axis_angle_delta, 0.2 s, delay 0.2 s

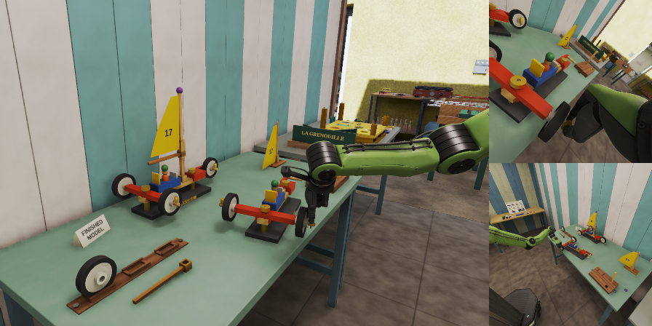R 400 -594 95, -2 -2 -100, -66 -75 3, 2, tips 15 35 124, 16 58 125, 7 45 63, -10 44 56. Base. Camera 911 29 493, -42 -86 -31, -90 43 3

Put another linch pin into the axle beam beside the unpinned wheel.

position: 0.0 0.0 0.0; rotation: -0.53 0.68 -0.51 0.1; gripper: 0.4; thumb: 0.0 -0.2 0.0; index: 0.0 0.2 0.0; middle: 0.0 0.0 0.0; ring: 0.0 0.0 0.0
base: 0.0 0.0 0.0
